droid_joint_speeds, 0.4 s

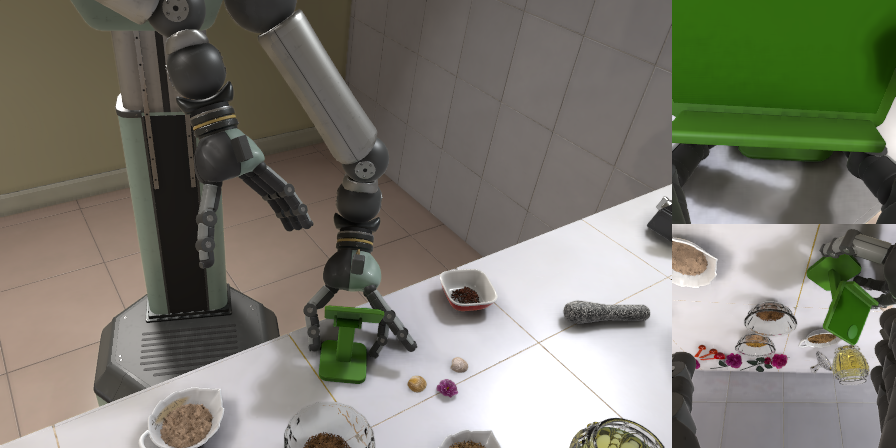R joints 107 -3 -118 89 -47 -15 63, 611 141 212, 52 26 -81, -49 87 -4, 126, tips 0 -75 145, 23 74 147, 0 74 147, -23 74 147. L joints 90 -14 144 90 38 -48 -93, 649 278 16, 72 -19 -67, -27 -96 -1, 76, tips 0 48 145, 23 -99 133, 0 -45 147, -23 -103 128. Torso joints 848. Camera 1257 89 718, -78 20 -60, 20 98 7

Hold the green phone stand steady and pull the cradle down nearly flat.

[-0.19, -0.19, -0.13, -0.44, 0.26, -0.10, -0.21, 0.00, 0.000, 0.000, 0.000, 0.000, 0.000, 0.000, 0.000, 0.000, 0.000, 0.000, 0.000, 0.000, 0.01, -0.01, -0.01, 0.02, 0.01, -0.01, -0.01, 0.58, 0.000, 0.001, 0.000, 0.000, 0.000, 0.000, 0.000, 0.016, -0.002, 0.000, 0.005, 0.005, 0.001]
